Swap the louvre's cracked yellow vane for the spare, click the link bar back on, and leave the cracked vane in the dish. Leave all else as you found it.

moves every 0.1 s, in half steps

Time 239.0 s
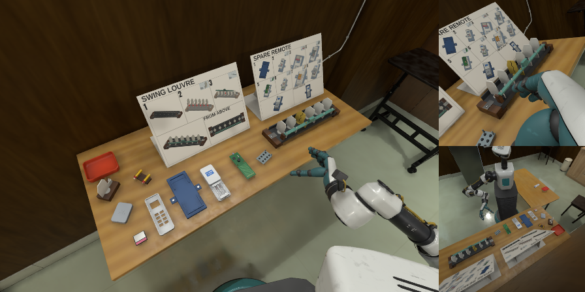C552 R572655353440551561567491573096t515488623i521606624m504606625r487607622l472604602e651655267

R497496499
E508501
E527504
E556509
E586514
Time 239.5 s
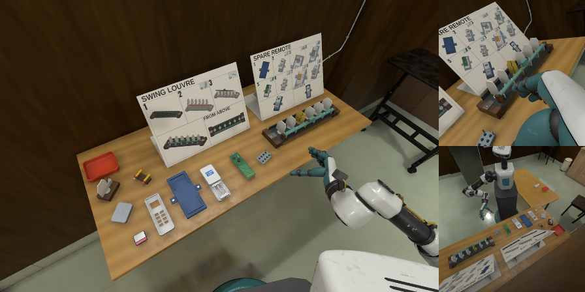C552 R572655353440551561567491573096t515488623i521606624m504606625r487607622l472604602e651655267

E615519
E637522
E652524
E657525
E653525
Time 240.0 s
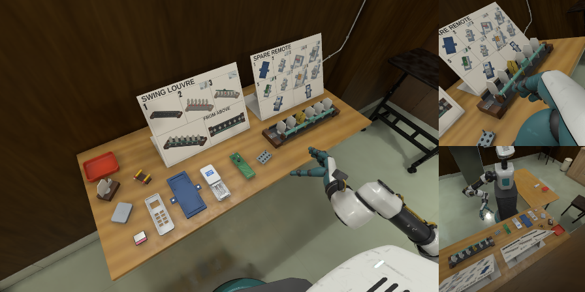C552 R572655353440551561567491573096t515488623i521606624m504606625r487607622l472604602e651655267

E641523
E621519
E593515
E560510
hold
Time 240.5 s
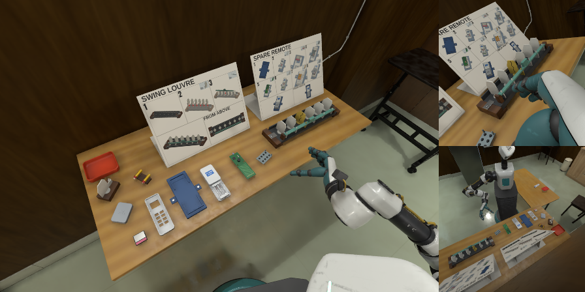C552 R572655353440551561567491573096t515488623i521606624m504606625r487607622l472604602e651655267

hold
hold
hold
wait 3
E492498
E472494
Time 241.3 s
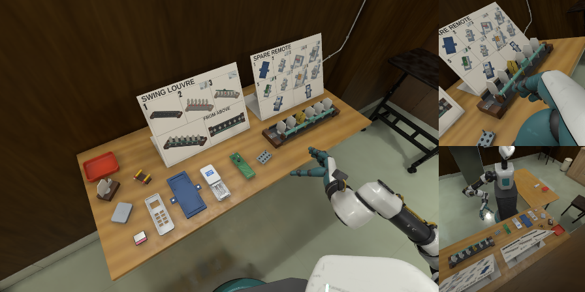C552 R572655353440551561567491573096t515488623i521606624m504606625r487607622l472604602e651655267

E443489
E412483
E384477
E362473
E349471
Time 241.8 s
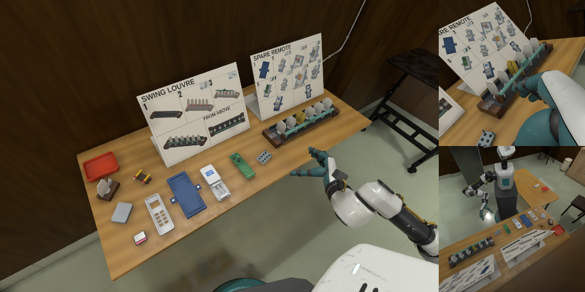C552 R572655353440551561567491573096t515488623i521606624m504606625r487607622l472604602e651655267

E345470
E351471
E365474
E388478
E419484
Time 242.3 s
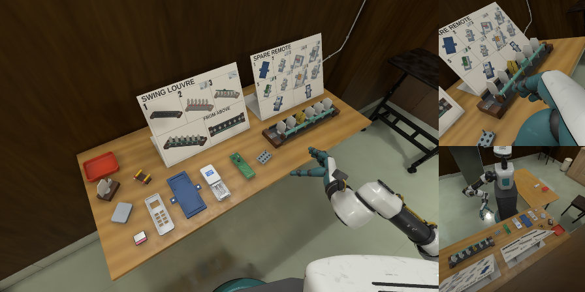C552 R572655353440551561567491573096t515488623i521606624m504606625r487607622l472604602e651655267

E452491
hold
hold
hold
hold
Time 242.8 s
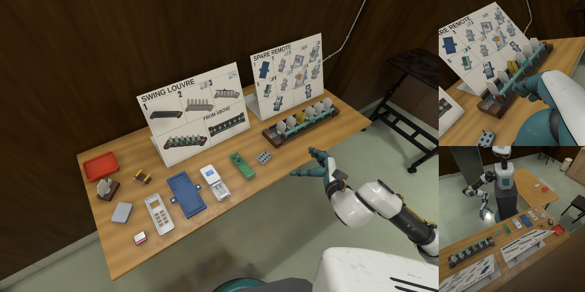C552 R572655353440551561567491573096t515488623i521606624m504606625r487607622l472604602e651655267

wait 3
Ri499500500m500493500r500499500
Ri497500500m500467494r500480501l501492504
Ri495500500m501444473r501448487l503463506
Ri495500500m502448456r502437457l507439486
Rm501471460r502457447l506445457
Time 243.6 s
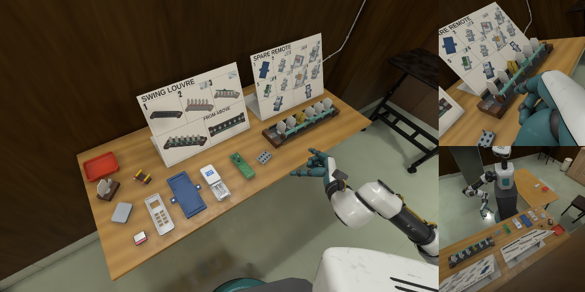C552 R572655353440551561567491573073t515488623i516605624m505547592r489545596l475553601e651655267

Rm501491478r502485460l505472452
Rm501498493r501498486l501496471
Rm500500494r500500498l500501491
Rm500500495r500500498l500501498
Rr500500498
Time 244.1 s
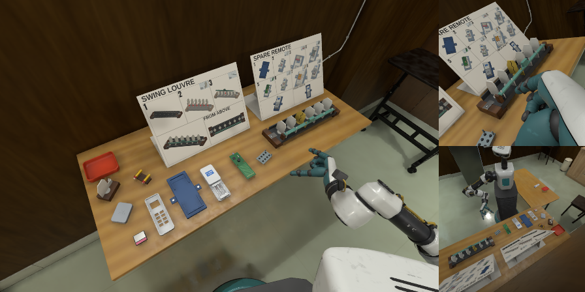C552 R572655353440551561567491573072t515488623i515605624m506544574r490540568l479539560e651655267

Rr500500498l500500499
Rr500500498
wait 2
R495498497
R493500496499498502500
R491500496495498505500
R490502494493496510500
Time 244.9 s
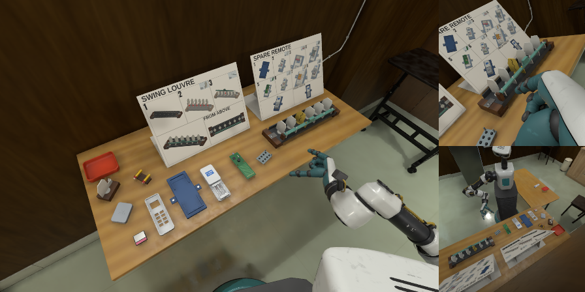C552 R572655352438551560567493574072t515488623i515605624m506543574r490540566l479539560e651655267

R488502495491496513500
R484504494489496513500
R481504493488494516500
R479504491485494521500
R478502489484494523500
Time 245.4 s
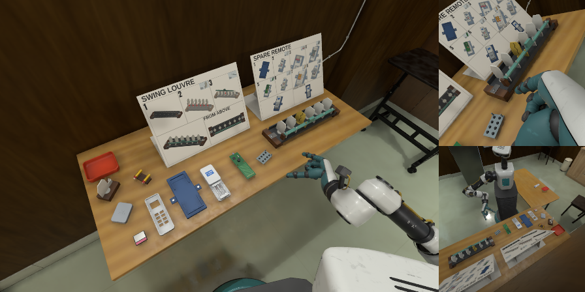C552 R568657351429547552563510577072t515488623i515605624m506543574r490540566l479539560e651655268

R476500488483494528500
R473496487481492530500
R473494487478492533500
R474490489475494536500
R472484489474494541500
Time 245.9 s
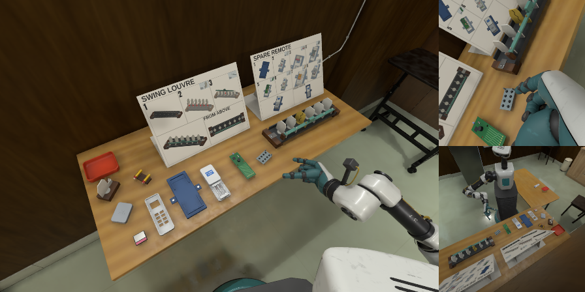C552 R561656348415534541552539575072t515488623i515605624m506543574r490540566l479539560e651655268

R472478489473494543500
R476472490473496545500
R479466493472498547500
R485460498469500552500
R488452501468500555500
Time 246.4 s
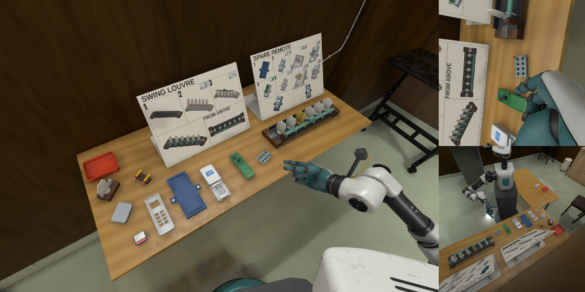C552 R556648346406506534527574562072t515488623i515605624m506543574r490540566l479539560e651655268

R493446506466502557500
R499440513465504560500
R510434520464506564500
R520430528463508567500
R531430535463510567500
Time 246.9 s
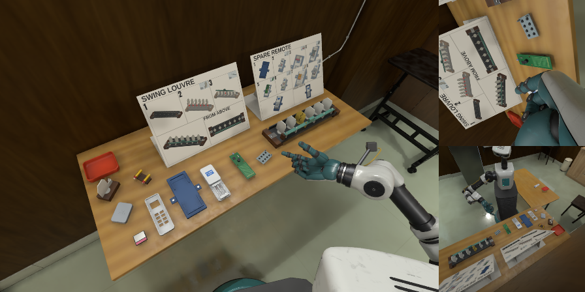C552 R558632350415468542483592535072t515488623i515605624m506543574r490540566l479539560e651654268

R541430541461512569500
R551432548461512569500
R563436555460514572500
R573442560460516572500
R584450563460516572500
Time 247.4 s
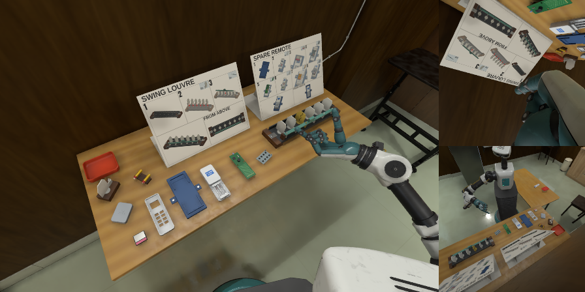C552 R574615364449445566433574510072t515488623i515605624m506543574r490540566l479539560e651654268

R594458567459518574500
R602468569459520576500
R608480567459520574500
R617494567459520576500
R623506567460522578500
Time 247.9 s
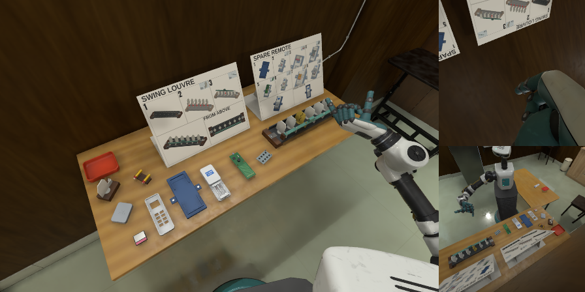C552 R603610382495456590402520505072t515488623i515605624m506543574r490540566l479539560e651654269

R636518570457526589500
R645528571455532604500
R629532566461534613500
R597530556471534610500
R564524549479532603500
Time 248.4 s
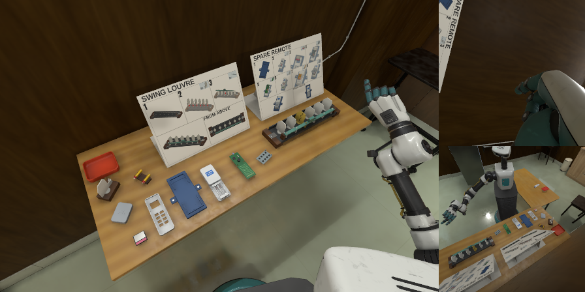C552 R637619399537506593424444533072t515488623i515605624m506543574r490540566l479539560e644661274

R541522542485528600500
R523524539488526597500
R512530536489524593500
R499538534490522590500
R490544532489520586500
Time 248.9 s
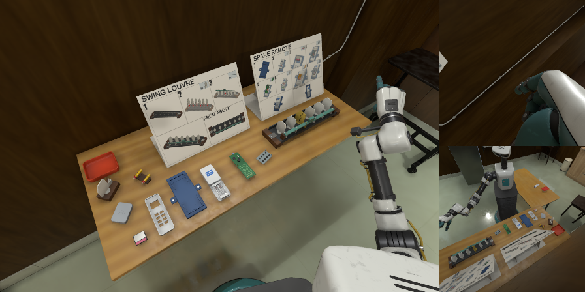C552 R644630409532548582496414552072t515488623i515605624m506543574r490540566l479539560e627669289

R479546529486518583500
R470548525485516579500
R463548523485516573500
R458546520485516566500
R452540515484514561500
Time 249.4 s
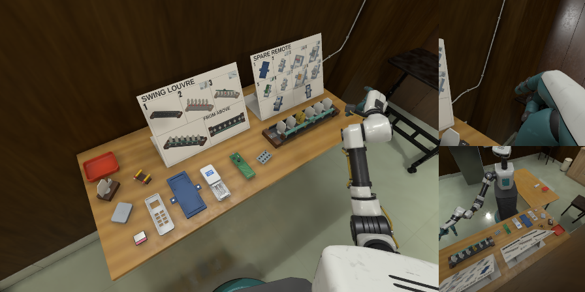C552 R636644416502569572556439557072t515488623i515605624m506543574r490540566l479539560e613669300

R449538512485512556500
R449532510485512550500
R448526508485510544500
R450522506486508537500
R455518502486508533500
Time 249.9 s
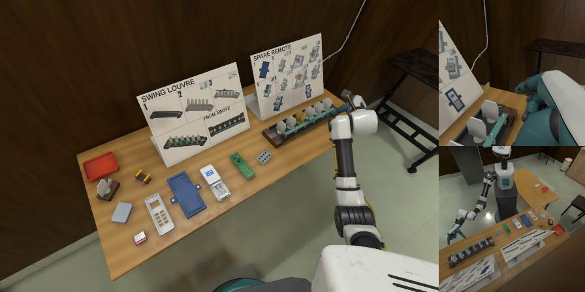C552 R622653419477574564580476556072t515488623i515605624m506543574r490540566l479539560e603666306

R459514501487508529500
R463510500490506524500
R470506498491504519500
R477502498494502514500
R485500498496502509500
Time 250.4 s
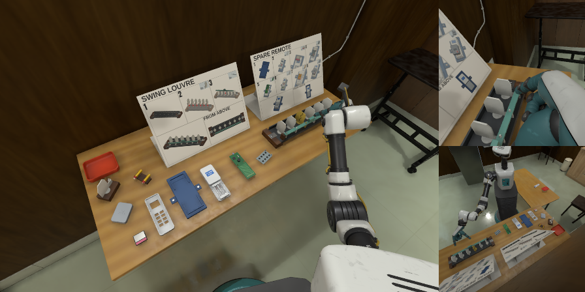C552 R614656419466573559585498553072t515488623i515605624m506543574r490540566l479539560e597664309

R491500498497502505500
R495496497
hold
hold
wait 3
R499494496
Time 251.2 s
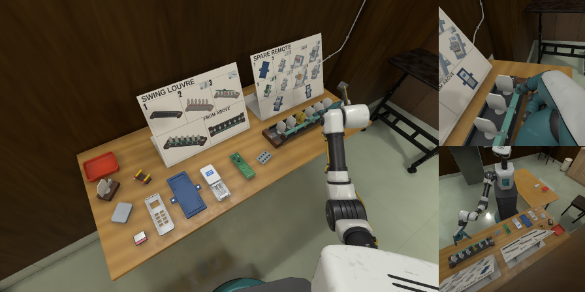C552 R613657419464573558586500552072t515488623i515605624m506543574r490540566l479539560e597664309

R496492495
hold
hold
hold
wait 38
R494514502t500509502i500485502
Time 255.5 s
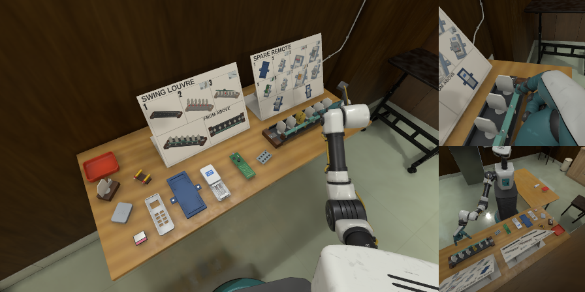C552 R612656419464573558586500552072t515488623i515605624m506543574r490540566l479539560e597664309

R489532505t500512502i500483502
R484550509t500512501i500485501
R482552511t500511500i500489500
R482550511t500509500i500489500
R484540509t500510500i500489500
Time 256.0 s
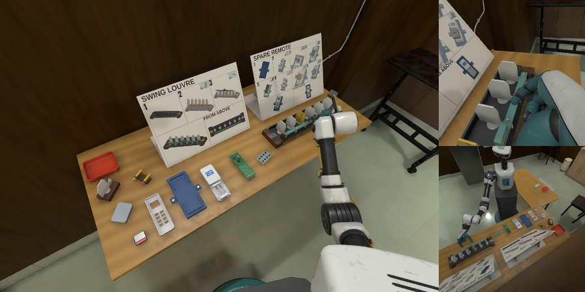C552 R609668422464573558585501552044t515505625i515583626m506543574r490540566l479539560e594667308

R489530505t500510500i500490500
R493522504t500509500i500495500
R495516504t500509500i500496500
R495514504t500499499i500496499
R496508501t500505499i500490498m500500499r500500498l500500499
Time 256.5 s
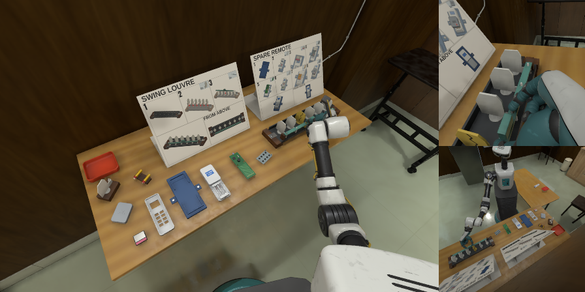C552 R607674424464573558585500552026t516517625i515573626m506543574r490540566l479539560e592668307

Rt500501500i500498500m500501500r500500499l501500500
Rt500508499i501493499m500500499r500500498l500500499
Rt500508499m500500498r500501498l500500498
Ri500493499m500500497r500500497
Rm500500497r500501498l500501498
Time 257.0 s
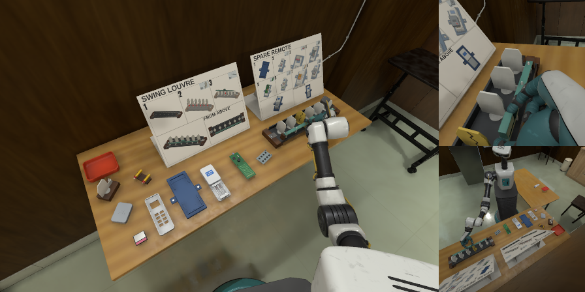C552 R607675423464573558585500552022t516518624i516567624m506543572r490541564l478539558e592668307

Rr500500498
Rt499509499i500495499m500500498r500501498l501501498
Rt500508499i501493499
Rt500509499i501492499m500500498r500501498l500500498
Rt500510498i501491498m500501498r500501498l500500498
Rt500512498i501489497m500501498r500501498
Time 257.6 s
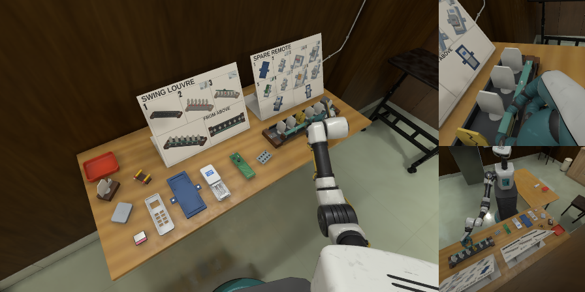C552 R607675424464573558586500552015t516524624i516564625m506544567r490542559l479540554e592668307

Rt500514497i501487496m500501498r500500498
Rt501515497i502486496m500500498l500501499
Rt501516496i502485495m500500498r499500498l500501499
R499492496t501517496i502484495m500500498l500501499
R499484496t501518495i502483494r500501498l500500499
R499474496t501519495i503482494l500500499
R500460494
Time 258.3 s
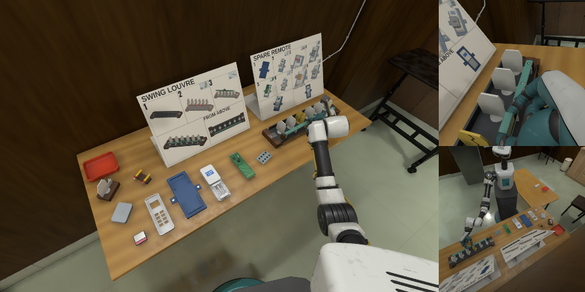C552 R607673424464573558586500552014t515525624i515564625m506545564r490543557l478541552e592668307

R506460477
R514482453
R519504436t502519495m500501499l500501499
R522522431
R516540446
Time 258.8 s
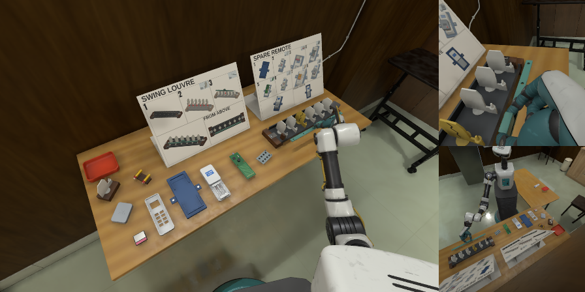C552 R611673411465573559586500552015t515525624i515564625m506545563r490543556l478542551e598675300

R509556466
R503558487
R499552496
R497538497
R499526496
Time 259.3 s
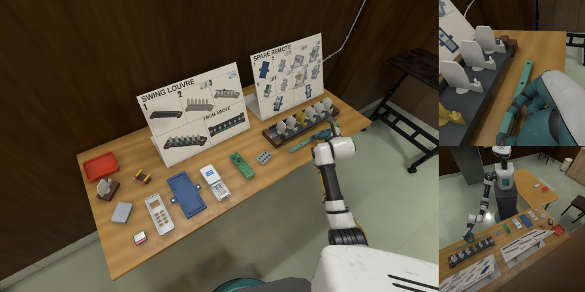C552 R612686409464573558585500552015t515525624i515564625m506546563r490543556l478542551e601681293

R499512498
hold
Rt501510498i501491498
R499496496t499500500i500499500
Rt500498500i500502500
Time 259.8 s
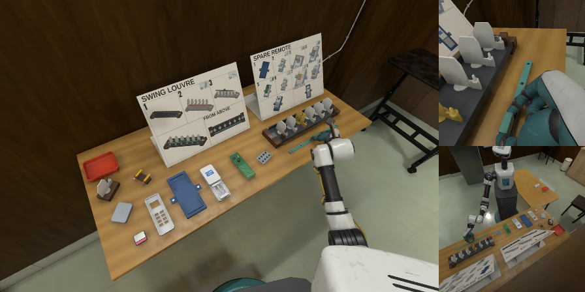C552 R612687409464573558585500552017t515524624i515566625m506546563r490543556l478542551e601681292

Rt500496500i500504500
Rt500494500i500508500m500500502r500499502l500499501
Rt500494500i500508500m500498506r500499504l501497503
Rt500497500m500498507l501497504
Rm500499508r500499507l500500504
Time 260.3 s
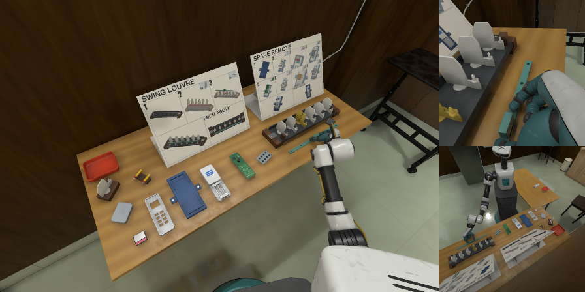C552 R612687409464573558585500552026t515518624i515575625m506543569r490542560l478539554e601682292

Rt500501500r500499505l500500503
Rm500500504r500499505
Rl500500502
Rl501500502
hold
R498492499
R499478498l500500501
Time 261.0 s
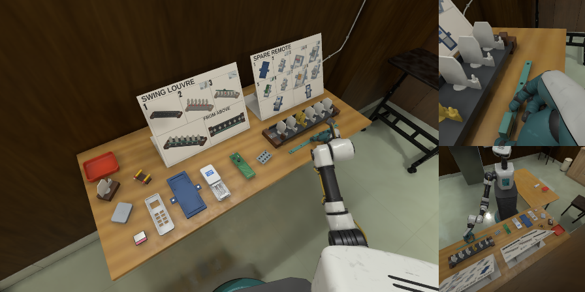C552 R612687409464573558586500552026t515519624i515575625m506543574r490540566l479540558e601682292

R499462496t500506500i500495500l500499502
R493448504t500511500i500489500
R482442516t500505500i500494500
R467436532t501505499i501495499m500500499r500500499l500500499
R458432543t500502500i500496500m499500500r499500500l500501500
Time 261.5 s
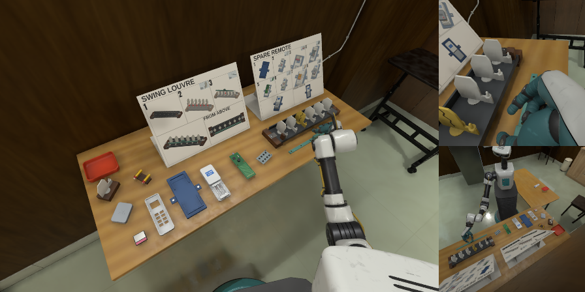C552 R609676412464573558586500552014t515526624i515567625m506543574r490540566l479539560e598677298

R453432548i500497500m500500501
R455434546t500502501m500500501r500500501
R464446535t500504499i500496499m500501500r501500500
R475460522t501512497i501489497m500500497r500500497l501500498
R488478510t500504499i500497499m500500499r500500499l500499500
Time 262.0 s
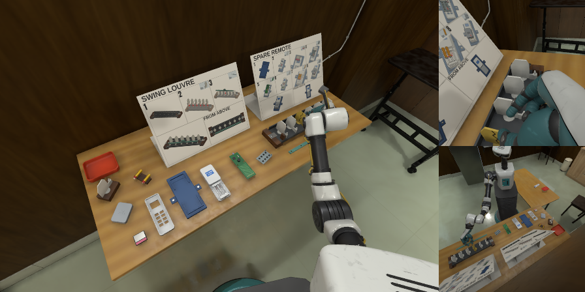C552 R600662422464573558585500552005t515532623i516561624m506544574r490540565l479540559e587665310

Rt501508498i501493498m500500498r500500498l500500498
Rt499494502i499506502m500500502r500500502l500500501
hold
hold
R491518507t500501500i500499500
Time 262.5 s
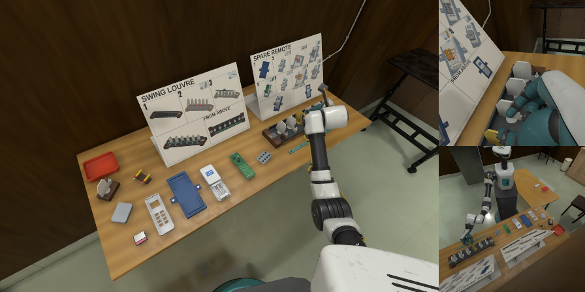C552 R600661423464573558586500552007t515531624i515562625m506543574r490540566l479539560e586664310

R487538514t500501500i500500501
R486544516
R489532511t500499500i500501500
R491524507
R495520504
